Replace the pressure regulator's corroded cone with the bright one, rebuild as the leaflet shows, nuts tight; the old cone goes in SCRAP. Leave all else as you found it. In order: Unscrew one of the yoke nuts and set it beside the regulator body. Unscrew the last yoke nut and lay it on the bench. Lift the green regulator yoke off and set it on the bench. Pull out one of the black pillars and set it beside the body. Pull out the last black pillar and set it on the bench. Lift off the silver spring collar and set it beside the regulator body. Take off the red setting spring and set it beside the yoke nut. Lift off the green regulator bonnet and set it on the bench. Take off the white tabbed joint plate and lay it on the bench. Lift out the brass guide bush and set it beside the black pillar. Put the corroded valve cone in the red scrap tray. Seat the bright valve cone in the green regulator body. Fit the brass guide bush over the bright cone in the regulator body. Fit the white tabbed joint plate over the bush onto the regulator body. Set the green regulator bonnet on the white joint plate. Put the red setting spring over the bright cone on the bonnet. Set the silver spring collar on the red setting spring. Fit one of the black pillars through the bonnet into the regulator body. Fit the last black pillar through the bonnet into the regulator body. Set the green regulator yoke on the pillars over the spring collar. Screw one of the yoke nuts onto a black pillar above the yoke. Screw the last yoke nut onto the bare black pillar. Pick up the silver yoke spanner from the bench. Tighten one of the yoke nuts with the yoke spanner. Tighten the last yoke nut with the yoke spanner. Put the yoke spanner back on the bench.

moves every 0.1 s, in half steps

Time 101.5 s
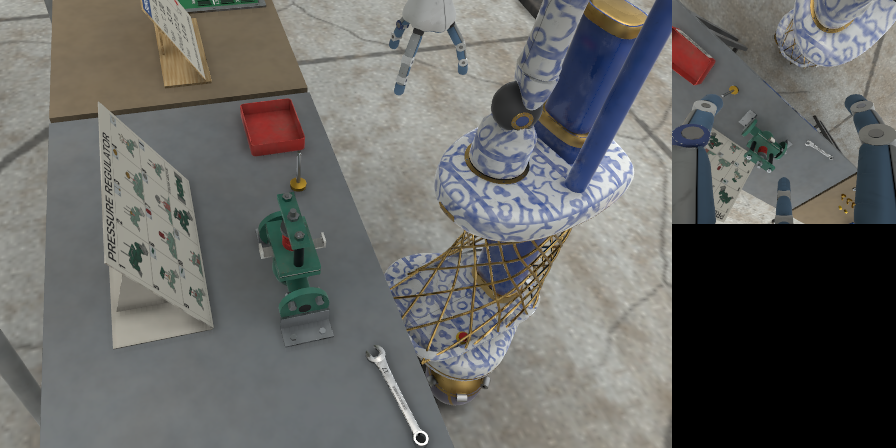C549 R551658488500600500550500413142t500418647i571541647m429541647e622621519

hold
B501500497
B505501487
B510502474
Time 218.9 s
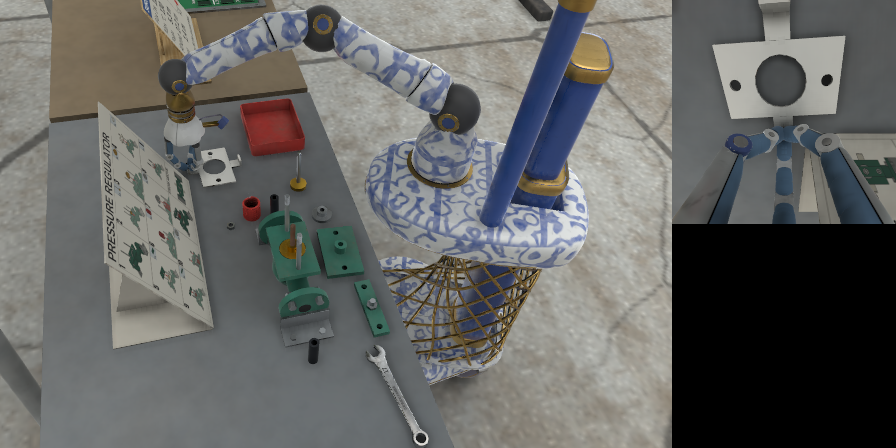C549 R431759519500600500475500403000t500494646i506502646m490506647e507675540

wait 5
Rt500509495i490495493m512492493
R500498500t500501500i499500500m501500500
R500496500t500499500i501500500m499500500
R500494500t500498500i501501500m499500500
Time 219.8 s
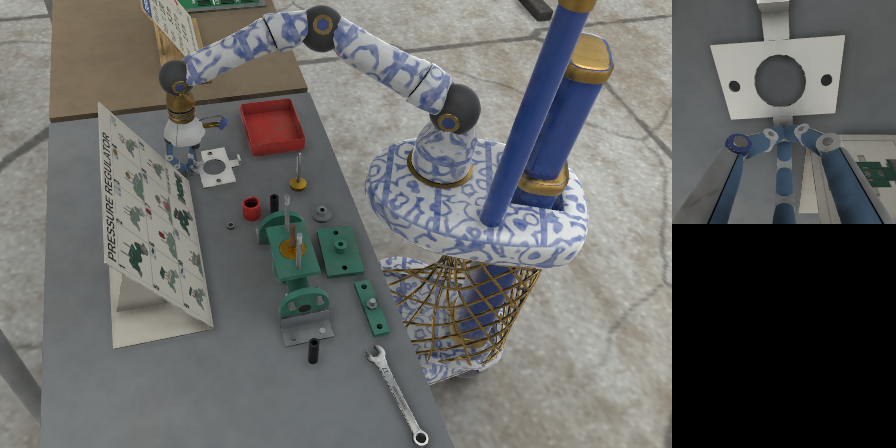C549 R431759519500600500475500403004t500492647i507503646m488508648e507675540

R500488500t500498499i501501499m499500499
R500476500t500498499i502501499m499501499
R500450500t500490500i508505500m494504499
R502426499t500485500i512508501m489506499
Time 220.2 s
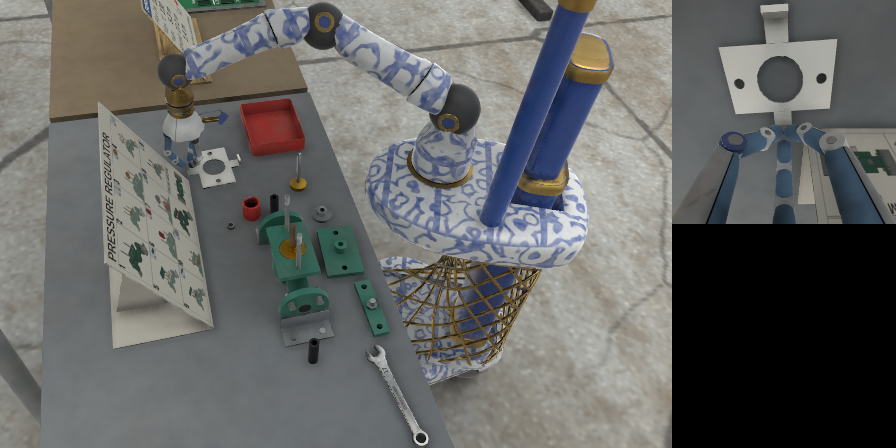C549 R431753519500600500475500403010t500488646i510505645m486509647e508672539

R502406499i511507501m491505500
R505396496m496502500
R514396485e519462487
R526400470502500499500e523458486
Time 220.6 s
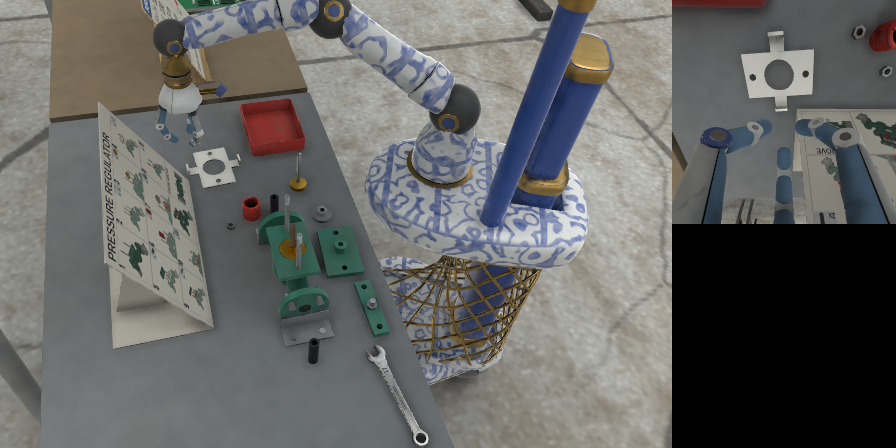C549 R432732517500600499475499403033t500476646i521511646m479513647e511664537

R538410456
R548422442
R556434433
R561444429
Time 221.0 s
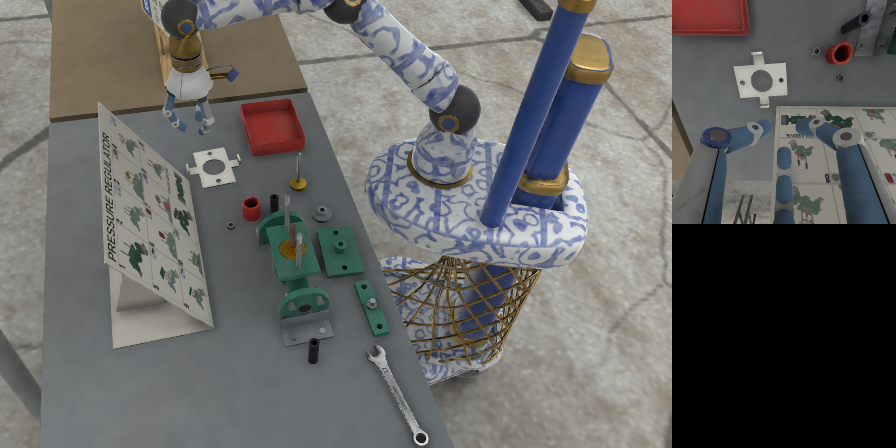C549 R441715505499600500475500403033t500476646i521512647m479513647e519653533

R563454424
R567460421
R568466418
R570472418
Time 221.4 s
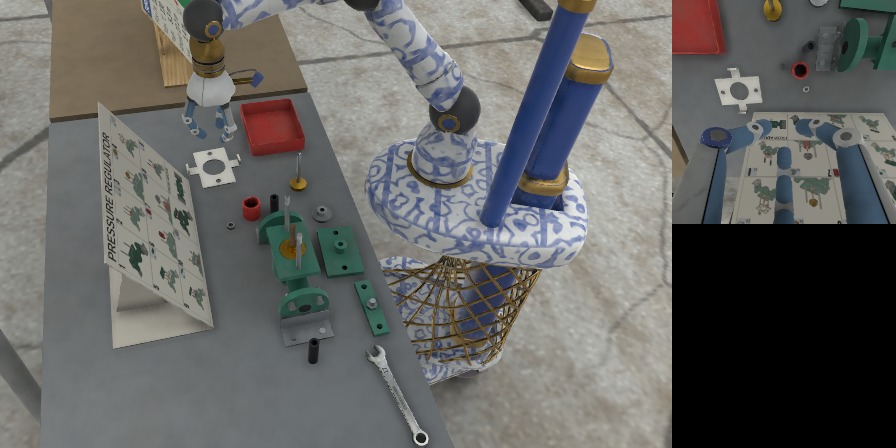C549 R455706489499600500475500403033t500476646i521512647m479513647e527643528

R569478416e526474477
R569482416
R569488416
R570490418
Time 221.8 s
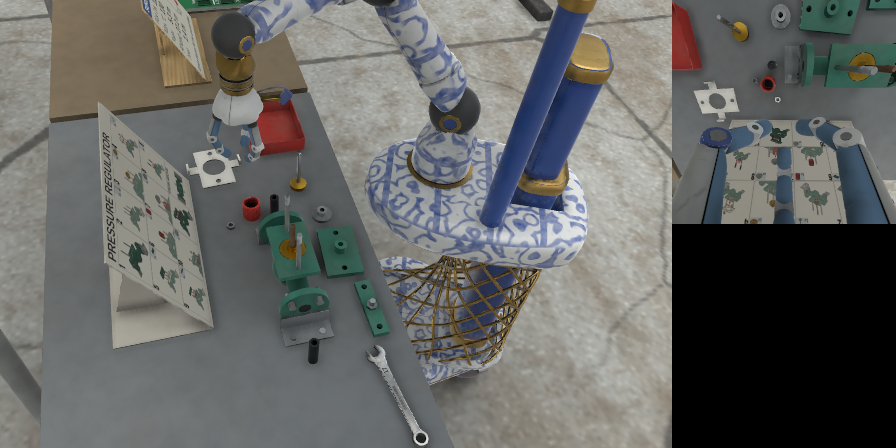C549 R470702470499600500475500403033t500476646i521512647m479513647e533637522

R571494415
R571498415
R571502415
R568508418
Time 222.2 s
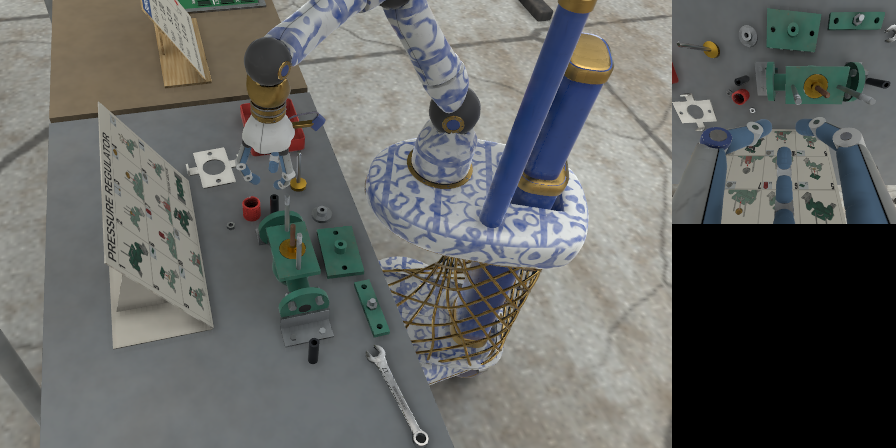C549 R485701452499600500475500403033t500476646i521512647m479513647e537634515

R558516428
R548526442e492506477
R529540467
R509556489
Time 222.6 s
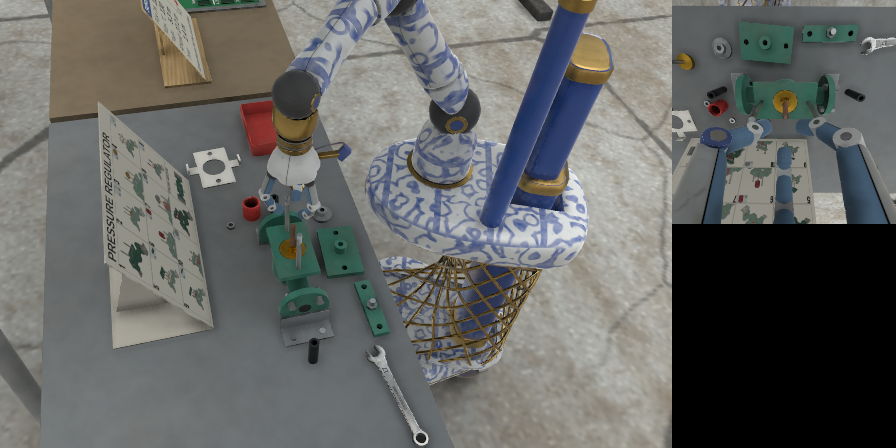C549 R495707440500600500475500403033t500476646i521512647m479513647e537635509

R500578500
R500594500
R502590499
R500574500
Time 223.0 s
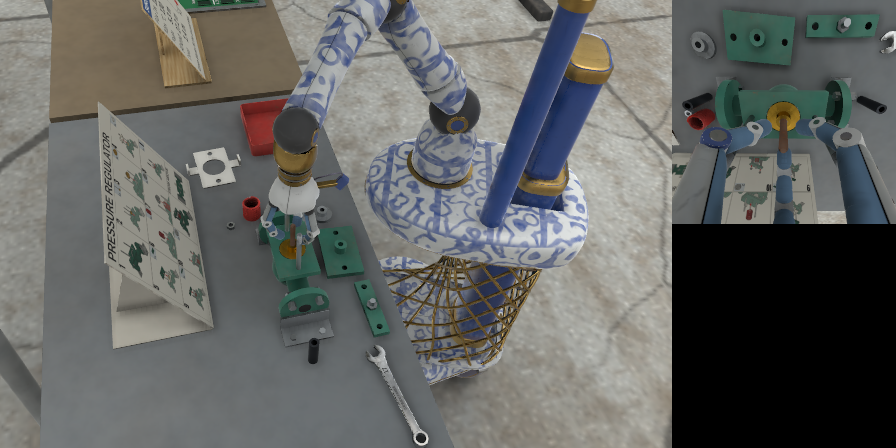C549 R495725439500600500475500403033t500476646i521512647m479513647e532638508

R499552503
R500530500
R502512499
R500502500
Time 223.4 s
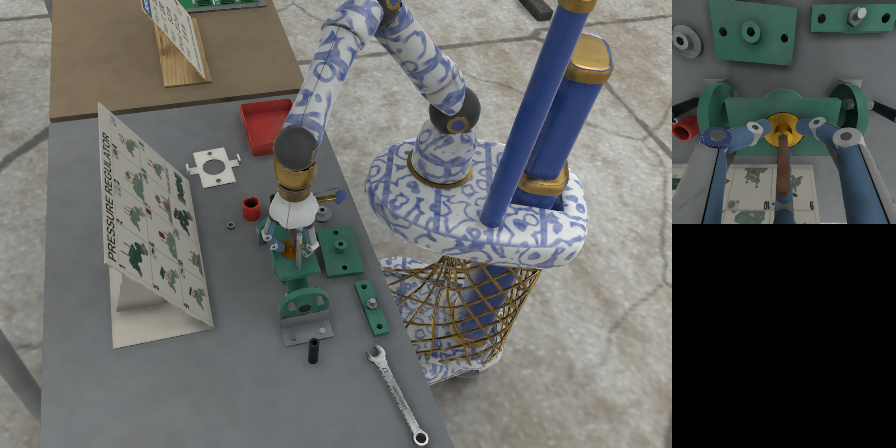C549 R495733439500600500475500403033t500476646i521512647m479513647e529640507

hold
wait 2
Rt500505500i496498500m504497500
hold
Ri496498500m504497500
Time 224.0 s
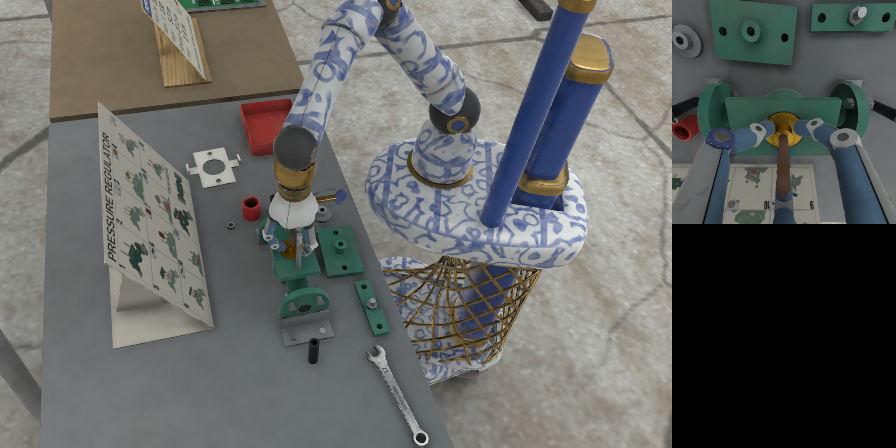C549 R495733439500600500475500403026t500480646i518510647m482510647e529640507

Rt500505500i496498500m505497500
Ri496498500m505498500
Rt500505500i496498500m505497500
Rt500499500i495498500m500500499
Rt500502499i498499499m503498498
Rt500505497i494496496m508495496
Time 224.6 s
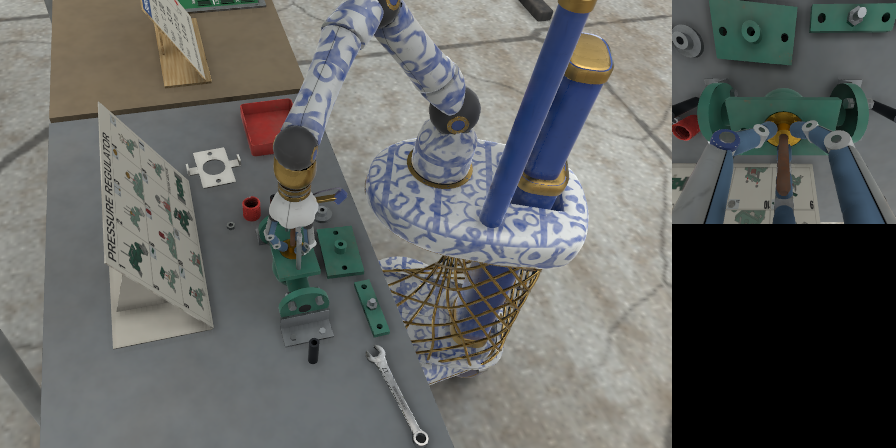C549 R495733439500600500475500403019t500482647i514508647m485509647e529640507

Ri495497497
R501494502m507496497
R501482502
R500462500
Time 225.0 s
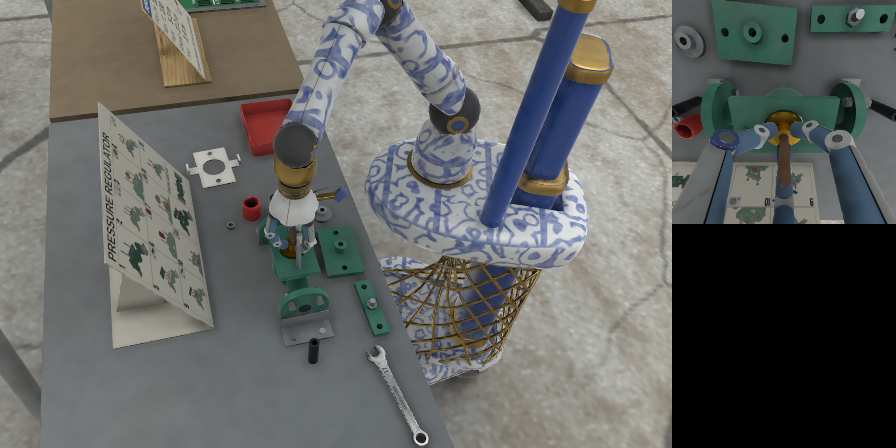C549 R495731440500600500475500403017t500483646i514508647m486509647e530639508

R500440500i495497497m506496497e514488510
R500418500
R500402500t500506498i493496497m507495497
R503402497i493496496m508495496
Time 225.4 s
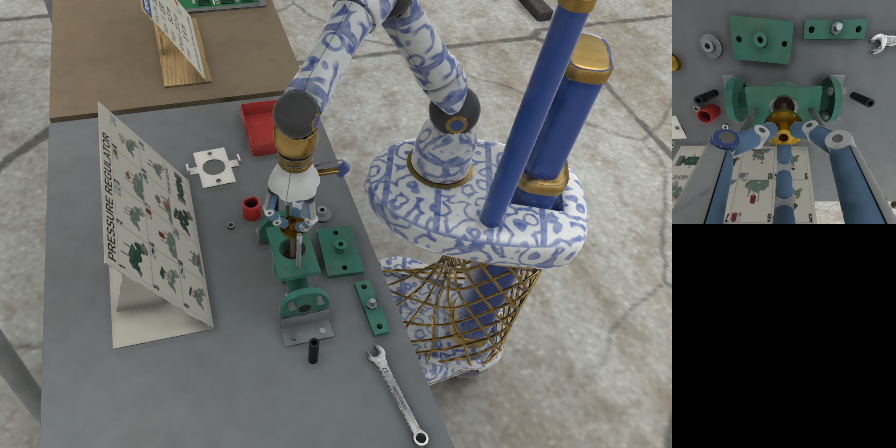C549 R495713439500600499475499403017t500483646i514508646m486508647e535636509

R504414492t500507497i492495496
R511432475
R522452446
R532472420
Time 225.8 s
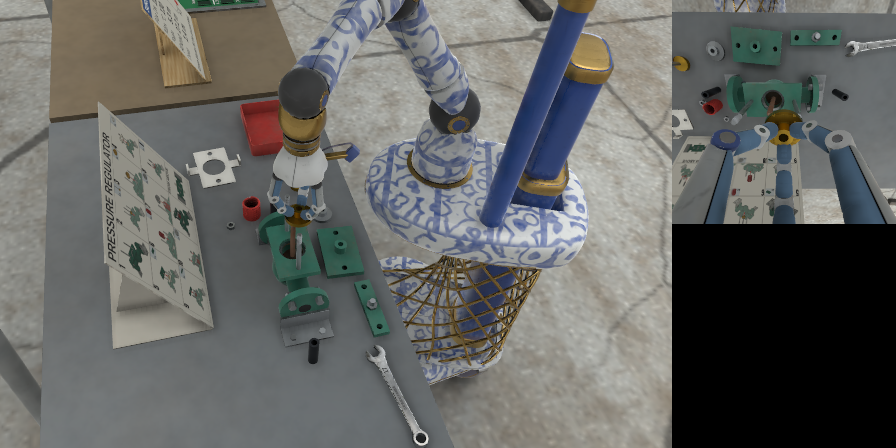C549 R498700431500600500475500403017t500483646i514508646m486508647e537635505

R541492406
R542508404
R540522405
R539536409e483540430
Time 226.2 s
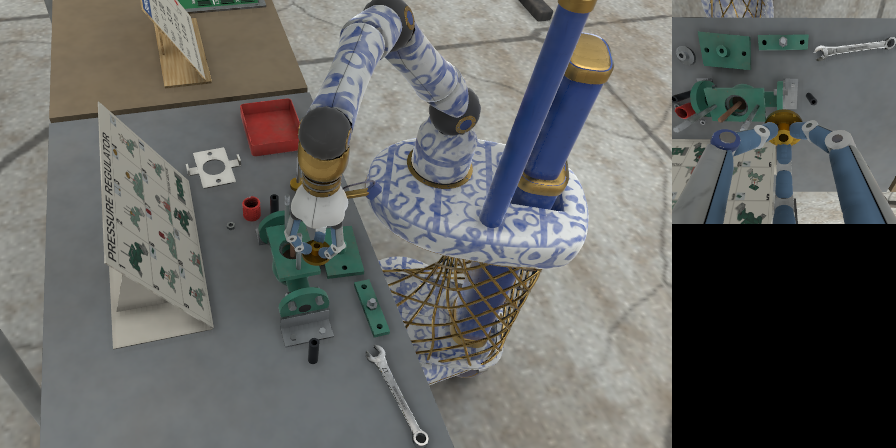C549 R507703411500600501475501403017t500484646i514508646m486508647e534641490

R539548413
R535560421497500499500
R531570429
R526578439
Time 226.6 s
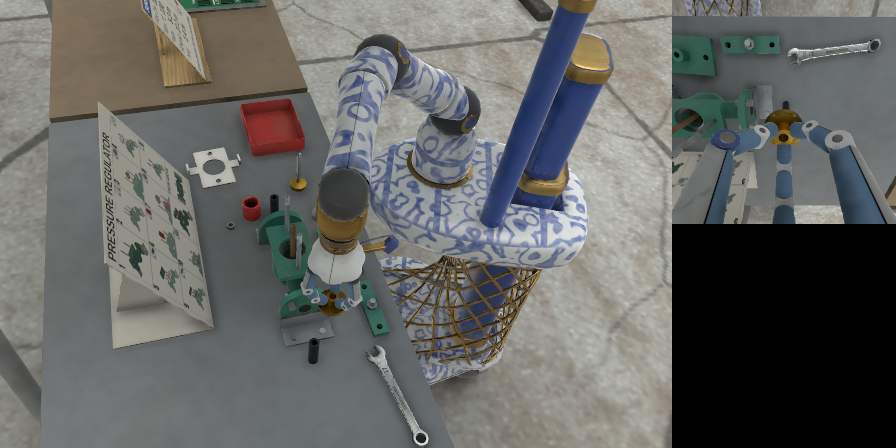C549 R514716394500600501475501403017t500484646i514508646m486508647e532650475

R522586446
R519594456
R514598466
R509600476
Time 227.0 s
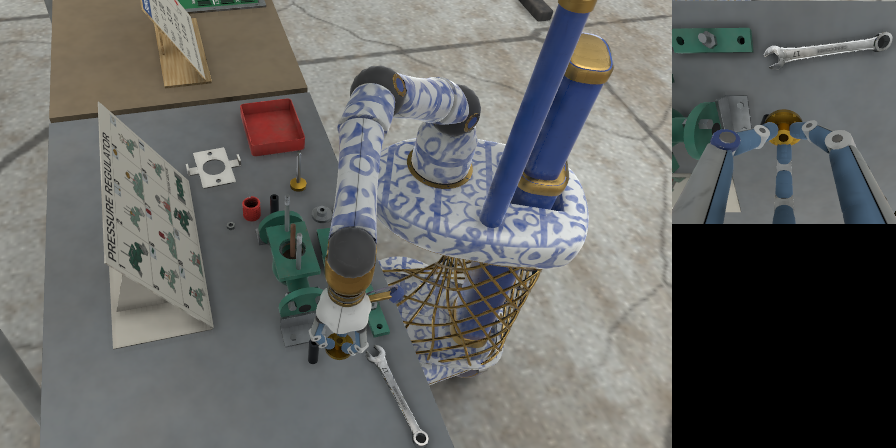C549 R518737385500600501475501403017t500484646i514508646m486508647e531660466

R507600483e485544480
R505590490i493495496m508494495e485540486
R503572497e487532492
R500550500e490522495
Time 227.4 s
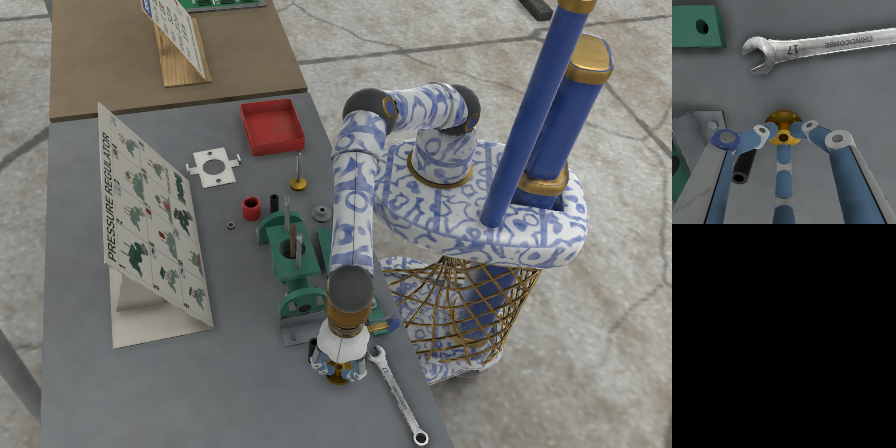C549 R519755383500600501475500403017t500483646i514508646m486508646e529669461

R498532501e493514498
R500516500e497506499
R501504502
hold
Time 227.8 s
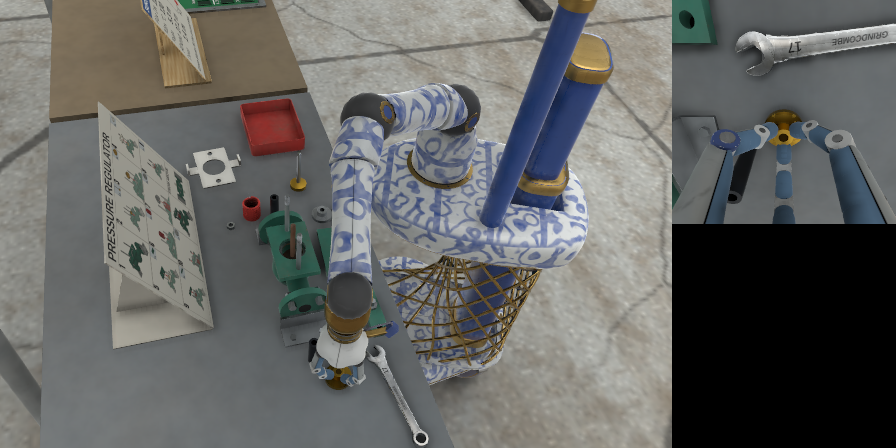C549 R519759384500600500475500403017t500483646i514508646m486508646e528671461

hold
R500498500
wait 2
Rt500503498i496498498m504497498
R500496500t500501500i499500500m501500500
R500486500t500499500i501500500m499501500
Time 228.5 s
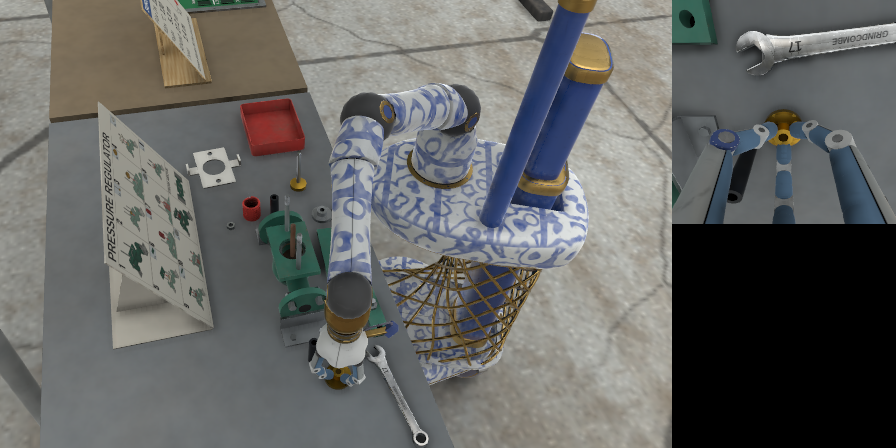C549 R519759383500600500475500403018t500483646i514508646m485508647e528671461

R501472502t500499500i502501500m499501500
R499448504t500498500m498501500
R497426505t500494500i506504500m494503500
R496406512t500494500
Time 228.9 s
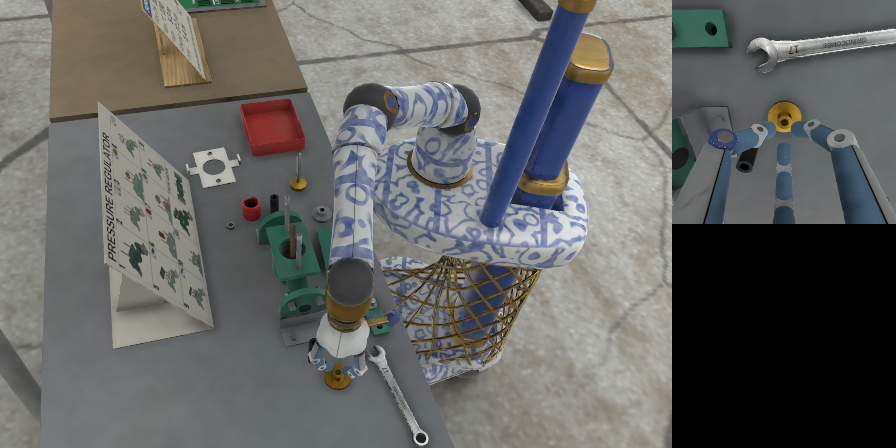C549 R518748384500600500475500403023t500480647i517509646m483510647e529666463

R492398521
R486396534
R481400544m499501500
R477410556
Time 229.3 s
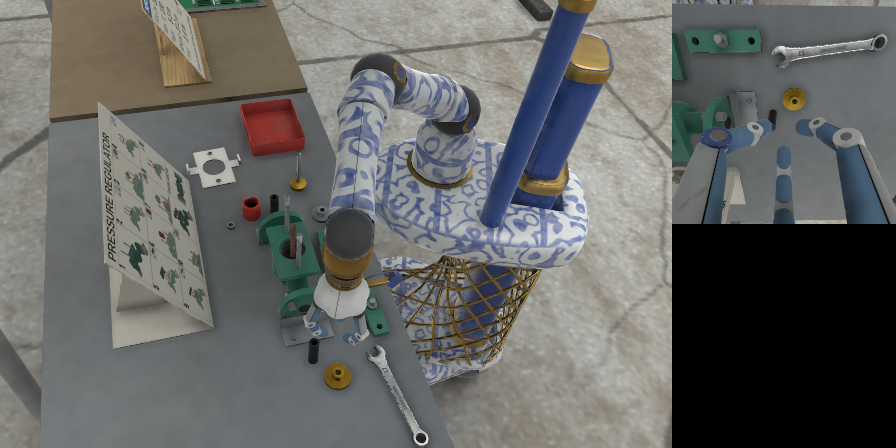C549 R516726391500600499475499403032t500476646i521512646m479512646e531655471

R471418566
R466428576e499458568
R464440583e499460572
R461452591e504460575
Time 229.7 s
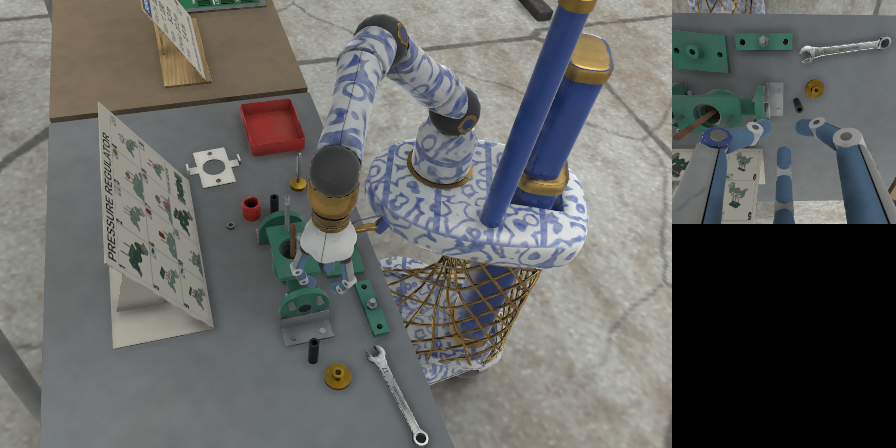C549 R509710406500600499475499403033t500476646i521512646m479512647e532645485

R460460595e510462575
R459472598e512466574
R457482599503500501500e515470571
R458494594
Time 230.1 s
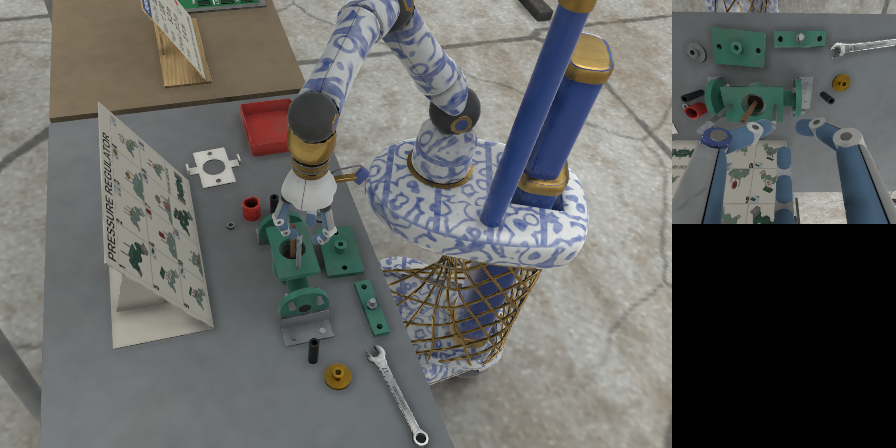C549 R500704427500600499475499403033t500476646i521512646m479512647e535637502

R464508583
R476528554
R490546527
R496572508
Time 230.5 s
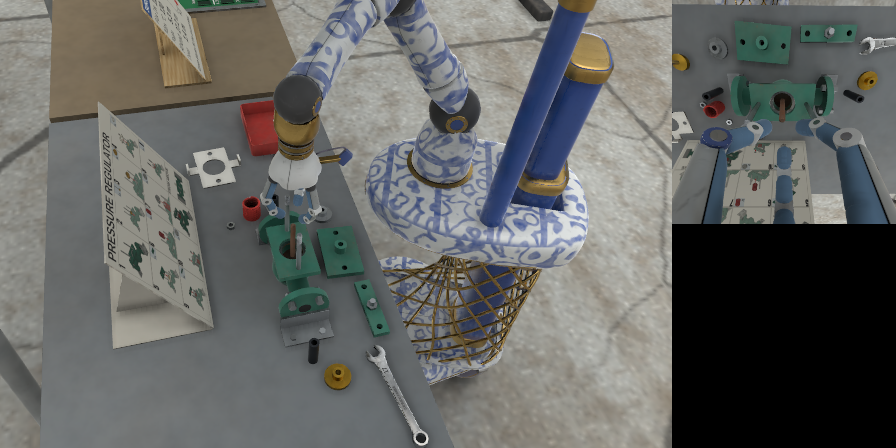C549 R495709439500600499475499403033t500476646i521512646m479512647e536635509

R499588503
R500588500
R502576499
R502552499
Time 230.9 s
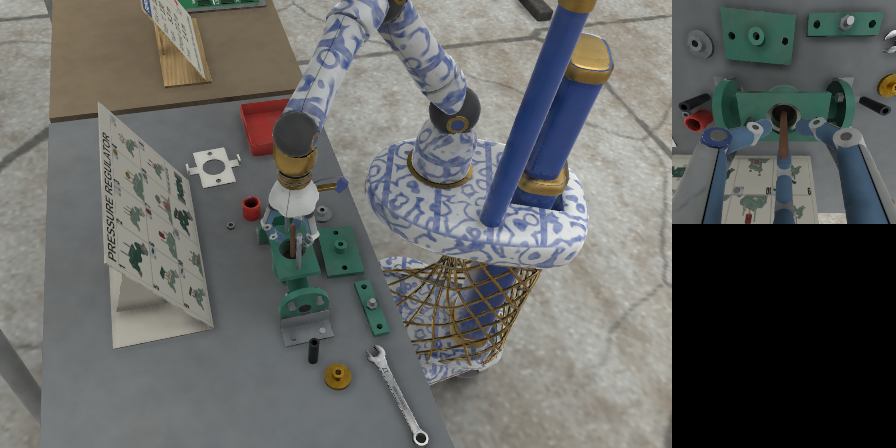C549 R495727439500600500475500403033t500476646i521512646m479512647e531638508

R501530502e484512503
R501512502e491508503
hold
hold
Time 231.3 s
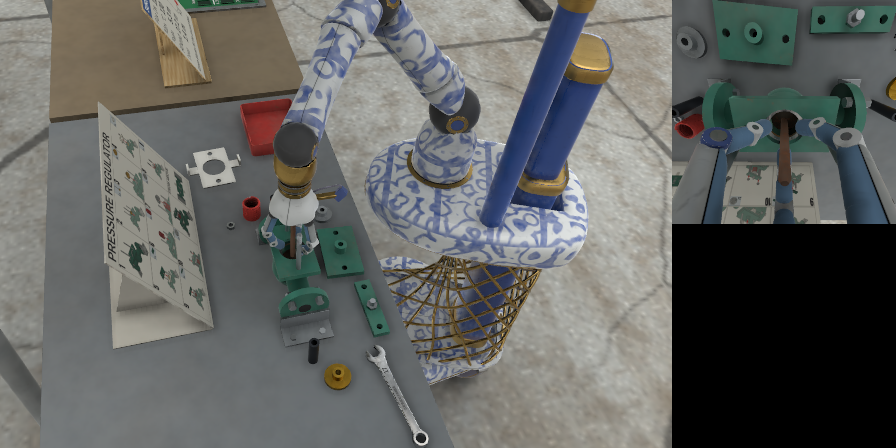C549 R495731440500600500475500403033t500476646i521512646m479512647e529640508

hold
hold
Rt500505500i496498500m504497500
hold
R500500500499500498500t500505500i496498500m504497500
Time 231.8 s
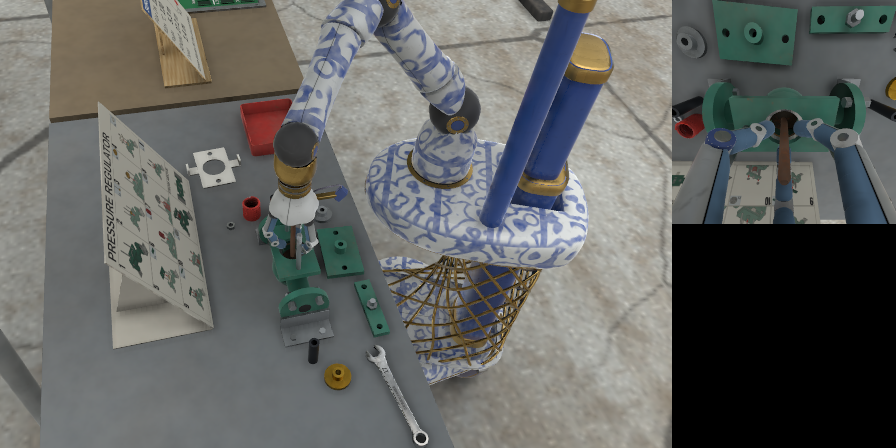C549 R495731440500600500475500403025t500480647i518510646m482510647e529640508

Rt500505500i496498500m504498500
Rt500505500i496498500m504498500
Rt500505500i496498500m504498500
Rt500505500i496497500m505498500
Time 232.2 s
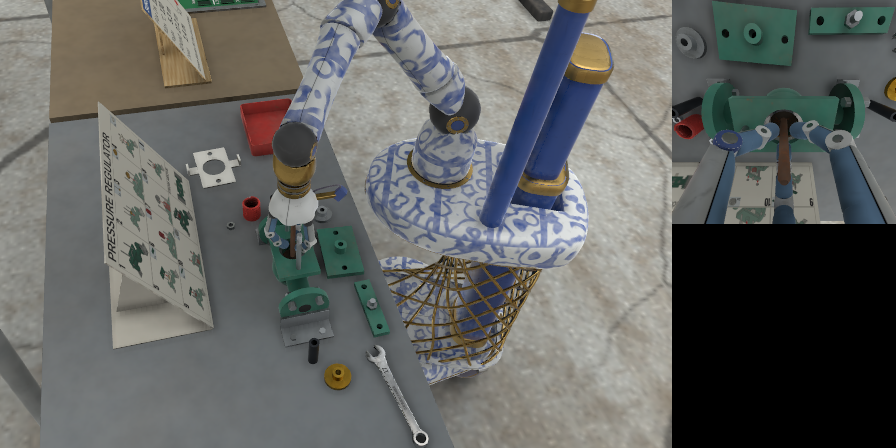C549 R495731439500600500475500403015t500486647i514508646m486508647e529640508

Rt500505500i496497500m505498500
Rt500505500i496497500m505497500
Rt500501500i496498500m505497500
Rt500499500i495498500m500499500
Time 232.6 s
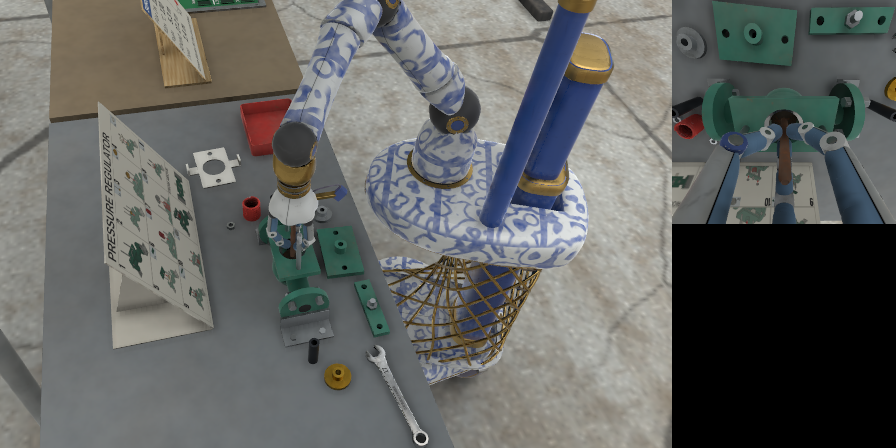C549 R495731440500600500475500403008t500489647i510506647m490506648e529640508

Rt500504498i496498498m504497497
Rt500508496i493496495m508495494
Rt500507497i495497496m507496496
R500492500
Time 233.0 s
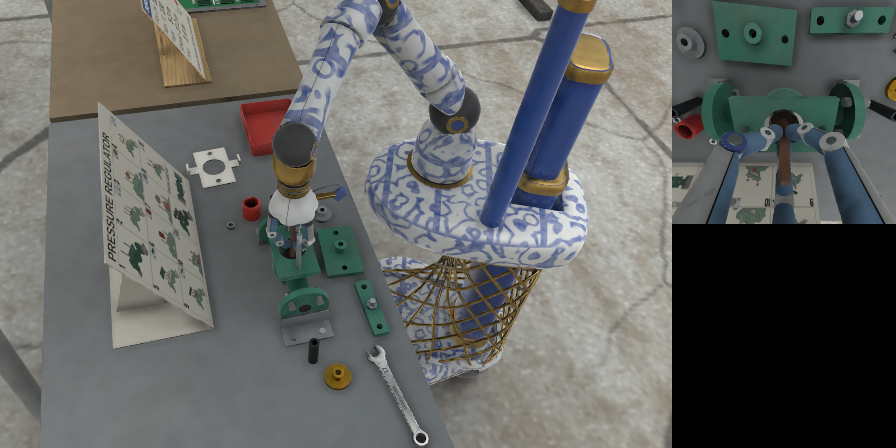C549 R495731440500600500475500403006t500490646i510505646m490506647e529640508

R500482500t500505498
R500460500
R500436500
R500412500
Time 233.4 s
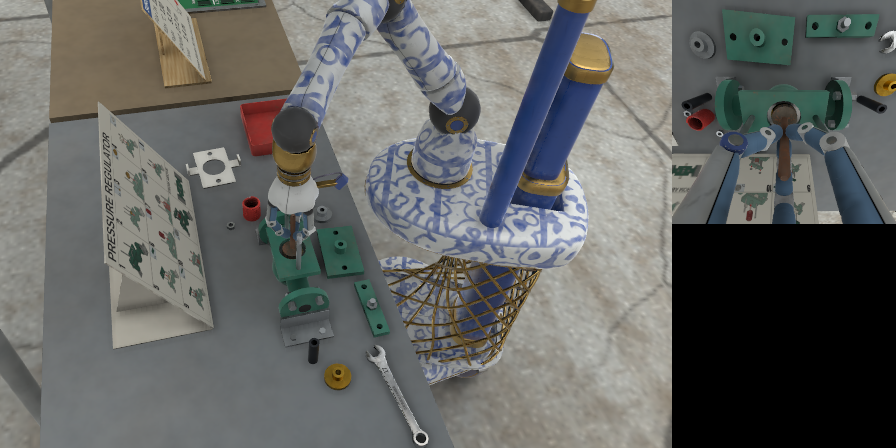C549 R495721439500600500475500403006t500490647i510505647m490506647e532638509

R500398500t500506497i493496496m507496496
R500394500i492496495m509496495
R501396502i491496495
R499406515m510496495
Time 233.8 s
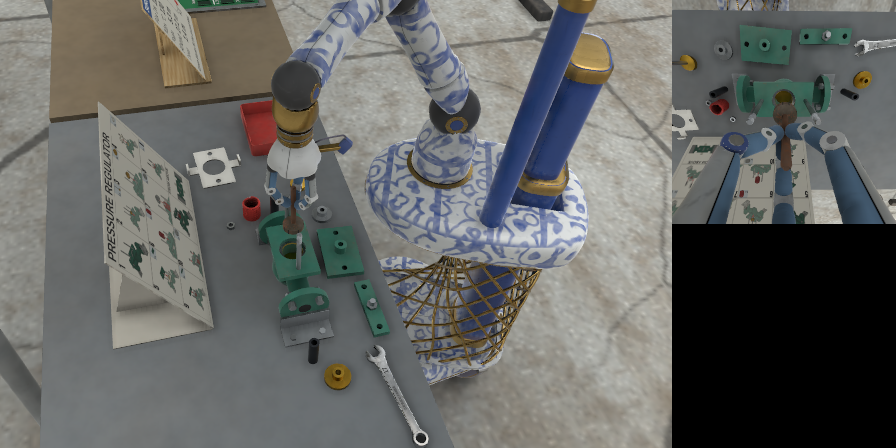C549 R495699440500600499475499403005t500491646i511505646m490505647e538634509

R494416538
R488430565503500501500e530482532
R487446587
R485462600
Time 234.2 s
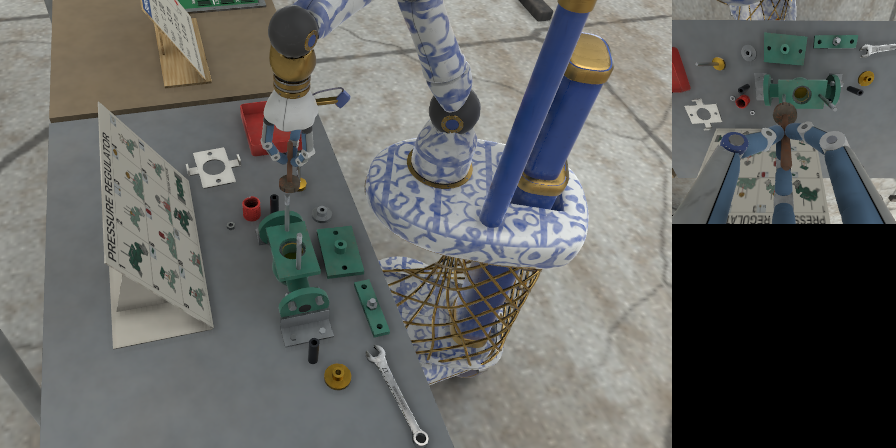C549 R493685455500600499475499403005t500491646i511505646m490505647e545629515

R484472604
R483480607i490497495m510497495
R483488607
R483494607
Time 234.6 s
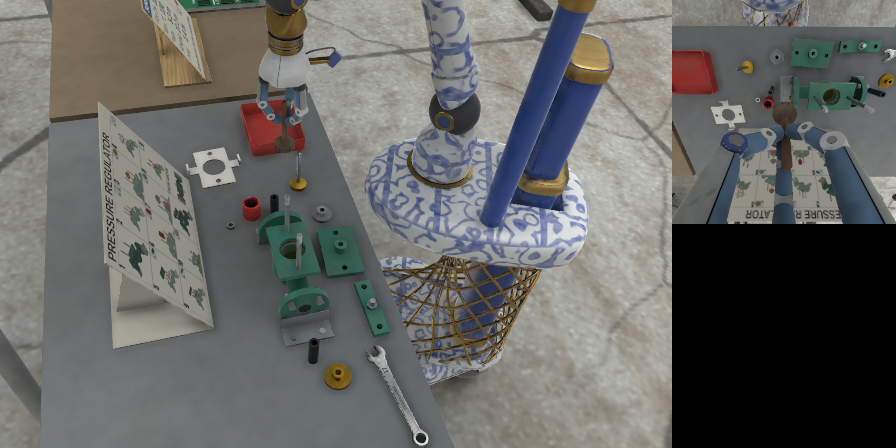C549 R489681478500600499475499403005t500491646i511505646m490505647e557625522

R483498607
R483500609502502499500e525496517
R483504609e517498520
R483510609502500499500
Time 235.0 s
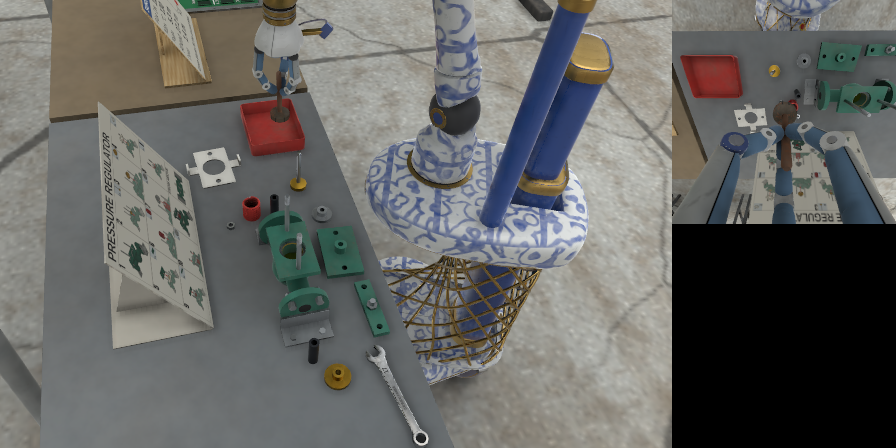C549 R485682501500600499474499403005t500491646i511505646m490505647e563624525

R485514606t500504498i490498495
R484518604
R484522604
R484526604
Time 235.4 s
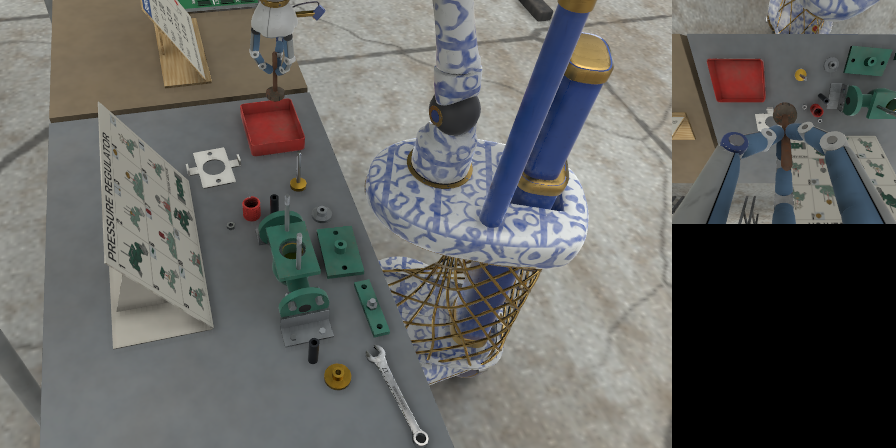C549 R482687524500600499475499403005t500491646i510505646m490505647e564624531

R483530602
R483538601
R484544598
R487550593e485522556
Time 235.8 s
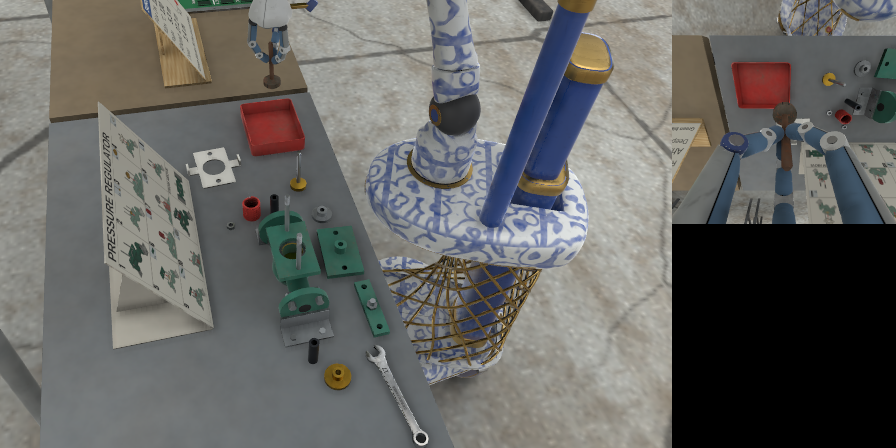C549 R479696545500600500474500403005t500491646i510505646m490505647e561628541

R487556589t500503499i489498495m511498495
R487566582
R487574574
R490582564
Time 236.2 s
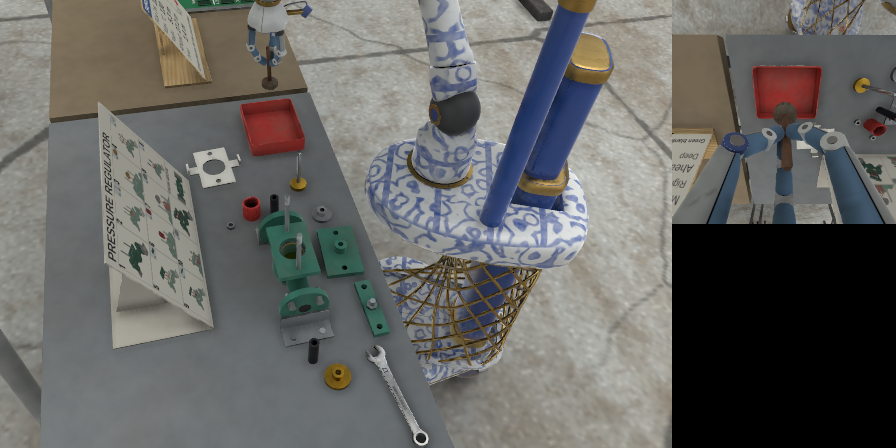C549 R476711563501600500474500403005t500491646i510505646m490506647e557634552

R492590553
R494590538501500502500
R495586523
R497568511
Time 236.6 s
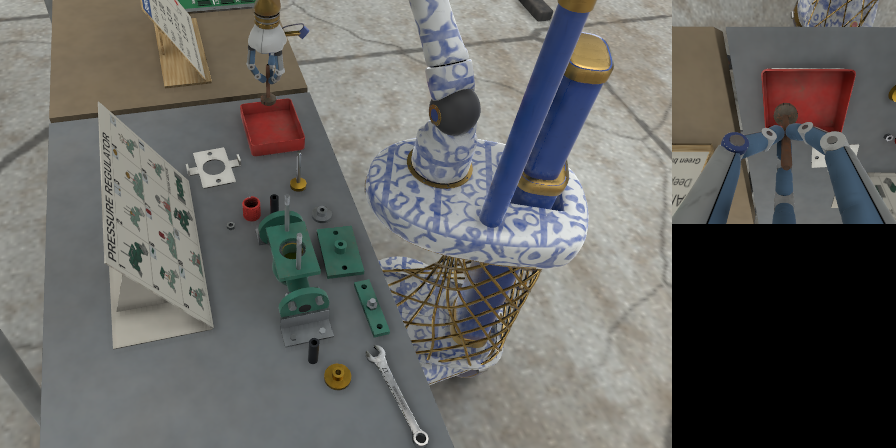C549 R475730570500600500475500403005t500491646i510505646m490506647e552640560

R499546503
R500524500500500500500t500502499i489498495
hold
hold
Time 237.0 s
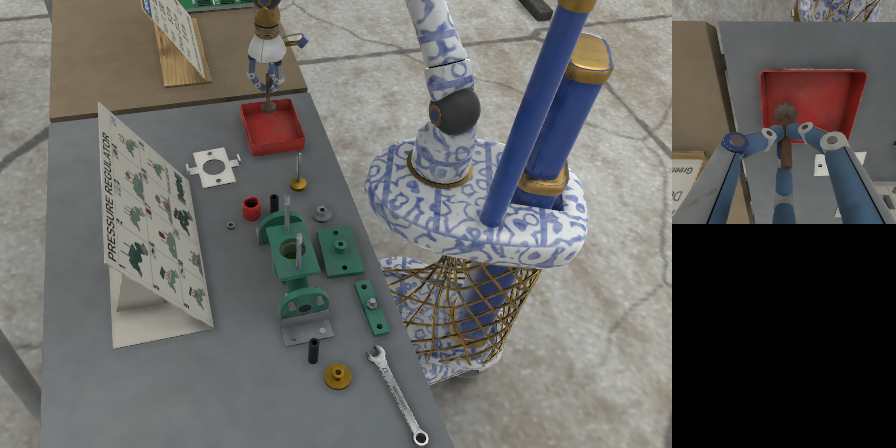C549 R475735570500600500475500403006t500491646i510506646m490506647e551642562

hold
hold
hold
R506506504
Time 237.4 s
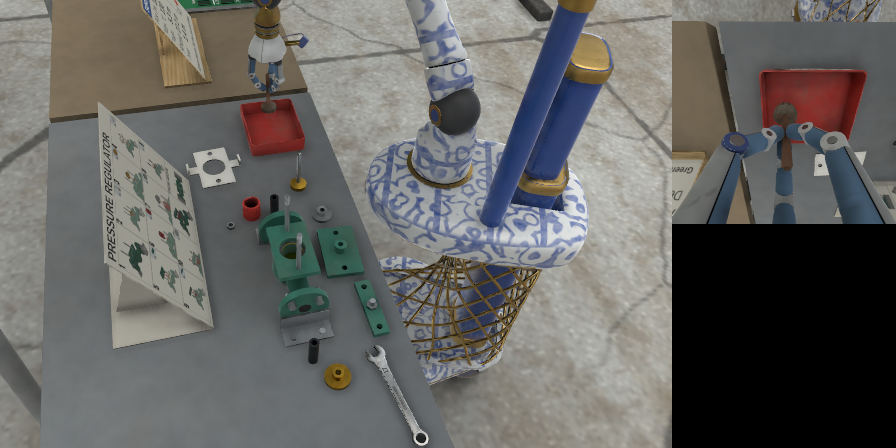C549 R475735570500600500475500403006t500491646i510506646m490506647e551642562

R509516508
R507526508e501512515
R502532506
R501540502
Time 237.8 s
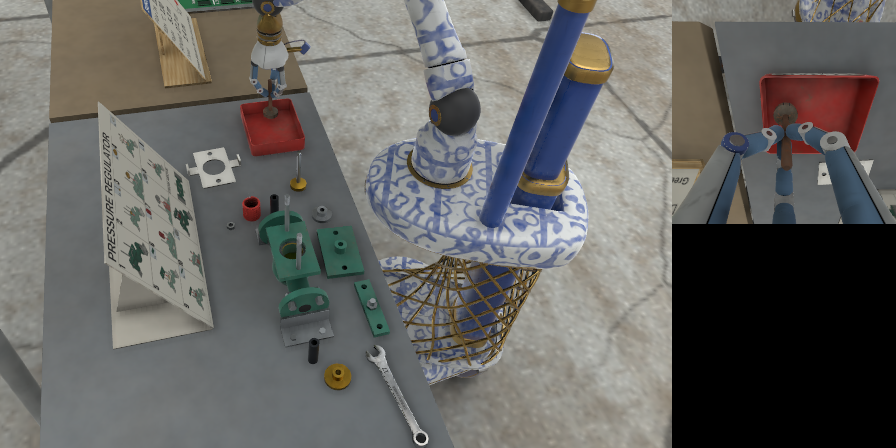C549 R476742572501600500475500403006t500491646i510506646m490506647e551644565

R502542499
R502532499
R500520500
R500514500
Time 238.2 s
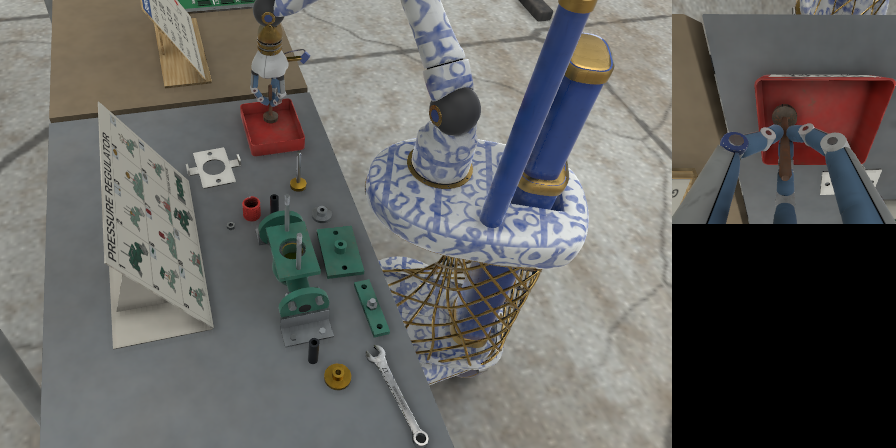C549 R476747572500600500475500403006t500490647i509507646m492508646e549647566

Rm510495495
Rt500504498i491495495m508494495
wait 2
Rt500503499i496498498m504497498
R501500502t500501500i500501500m500501500
R501490502t500499500i501501500m499501500
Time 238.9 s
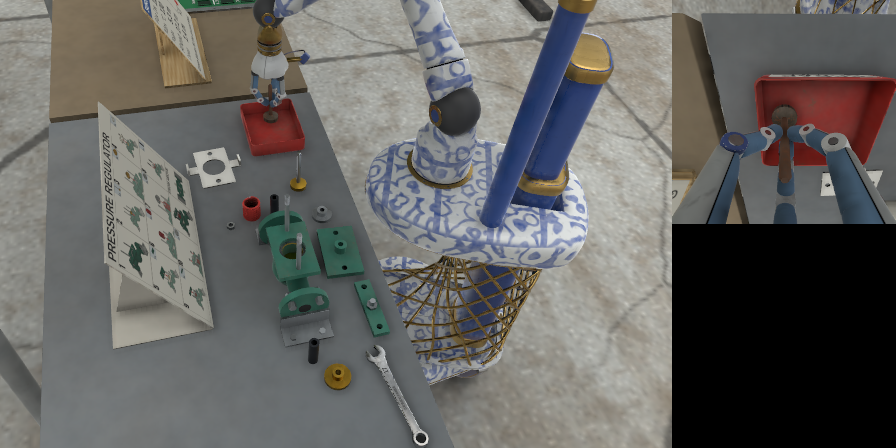C549 R476747572500600500475500403008t500489647i509508646m491509646e548647566

R502478499t500498500i501501500m499501500
R502452499t500497500i502501500m498501500
R500432500t500497500i502501500m498501500
R500428500t500493500i506502500m494502500
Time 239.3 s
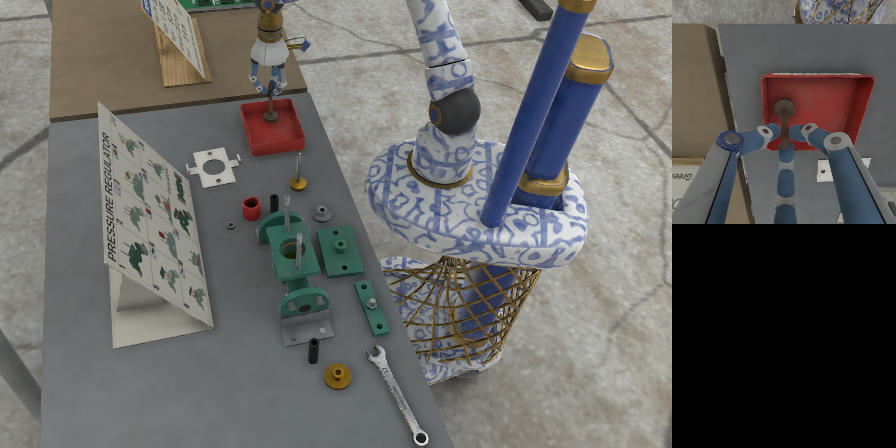C549 R477736572500600500474500403013t500486647i511509646m489510646e551643564

R503438495i505501500m494501500
R510456472m495500500
R519472443i502500500
R527482417e523466461
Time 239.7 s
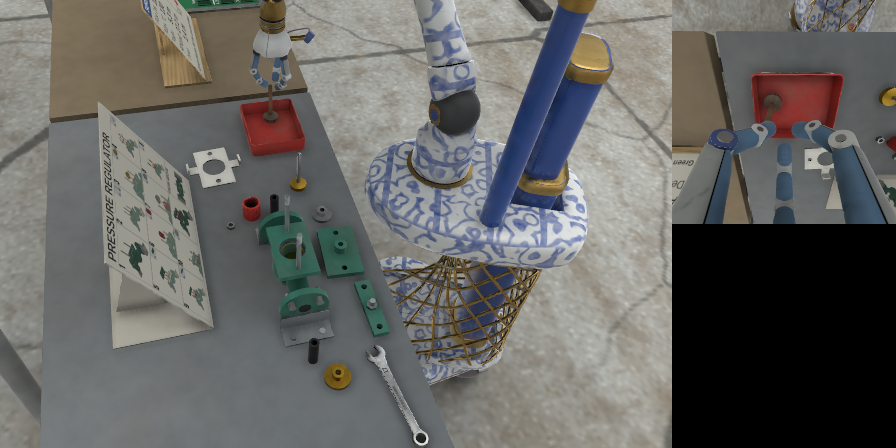C549 R479728563500600500475500403022t500481647i516510646m484510646e555637558

R532486405e523466456
R534492400
R534496398
R536498398i501500501
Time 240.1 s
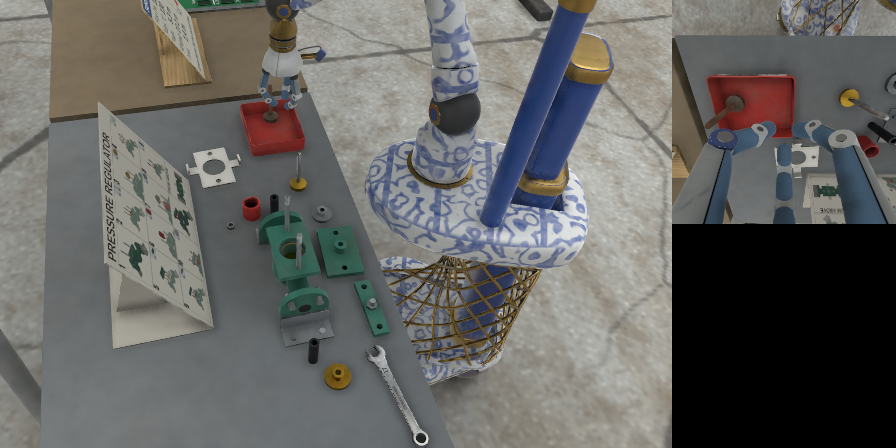C549 R486726542499600500475500403023t500481647i516510646m484510646e560630547

R536498398499500498500
R534502398
R532506399
R530508408
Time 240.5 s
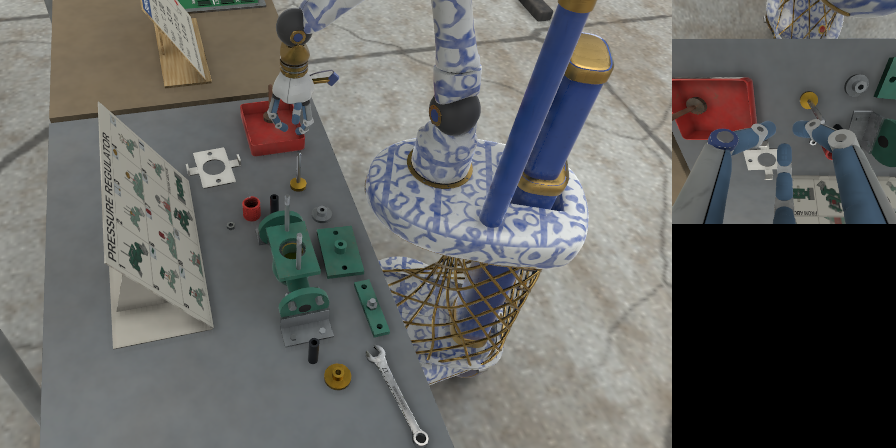C549 R493726520500600501475501403023t500481647i517510647m483510646e563625534

R527510422
R518512446
R510514467
R504508486
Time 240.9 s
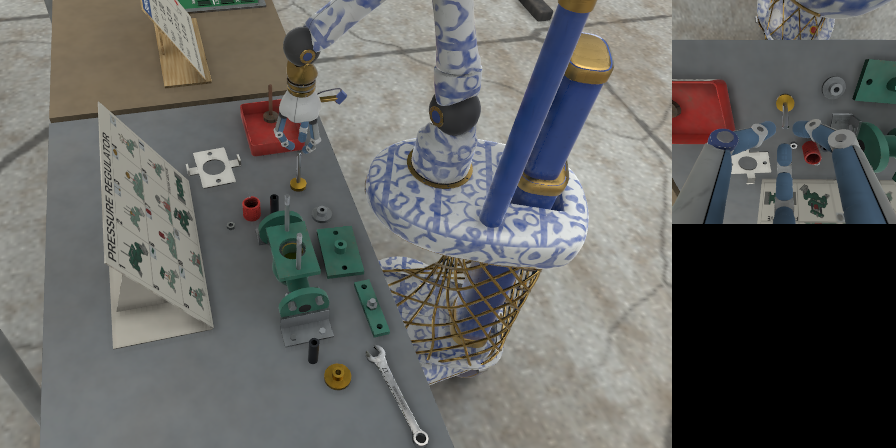C549 R496729510500600500475500403023t500481647i517510647m483510646e563624530

hold
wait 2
R500500500
hold
hold
